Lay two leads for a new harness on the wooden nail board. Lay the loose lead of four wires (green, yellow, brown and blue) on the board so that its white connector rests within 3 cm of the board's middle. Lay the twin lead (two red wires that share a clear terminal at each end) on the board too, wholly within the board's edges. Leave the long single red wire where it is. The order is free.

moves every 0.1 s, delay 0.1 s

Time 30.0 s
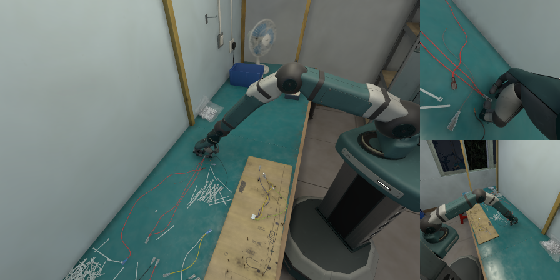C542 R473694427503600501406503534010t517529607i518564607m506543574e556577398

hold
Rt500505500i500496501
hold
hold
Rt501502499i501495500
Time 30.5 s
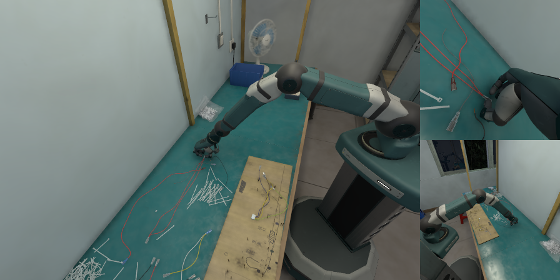C542 R473694427503600501406502534006t517533607i518563608m506543574e556577398

Ri501495500
Rt500501500i500495500
Rt500497500i500495500
Ri501495500
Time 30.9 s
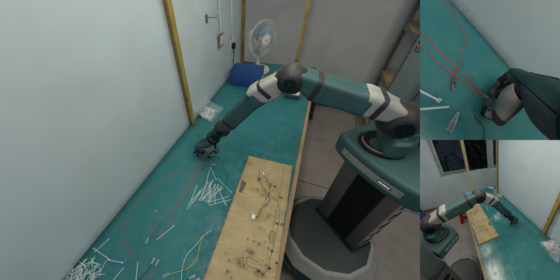C542 R472694427503600501406502534001t518535606i518559608m506543574e556577398

Ri501495500
Ri501495500
Rt500499500i500495500
Rt500502499i500499499m500500499
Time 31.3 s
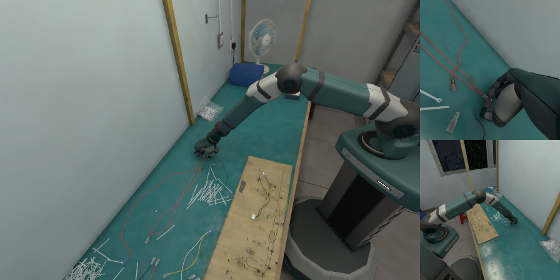C542 R472694427503600501406502534002t518532606i519555608m506543574e556577398

Rt500503499i500499499m500500497
hold
Rm500500497
Rt500501500m500500497
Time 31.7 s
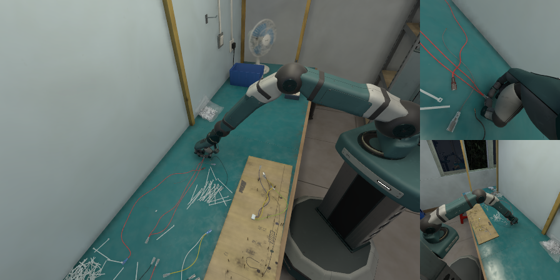C542 R473694427503600501406503534000t518534606i519554607m506543572e556577398

Rm500500497
hold
hold
R501497501502500503500
R502491505503500506500
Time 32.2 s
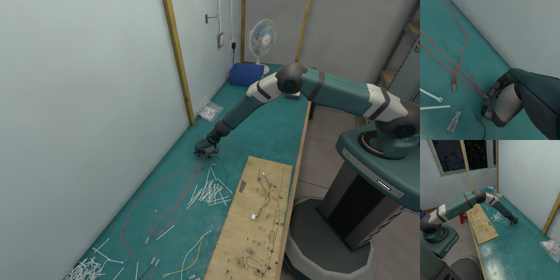C542 R473694427503600501406503534000t518535606i519554607m506544569e556577398

R501487516505501508500
R499487526506502508500t500501500i500498500
R498486533507502508500
R499484536508502508500t500502499
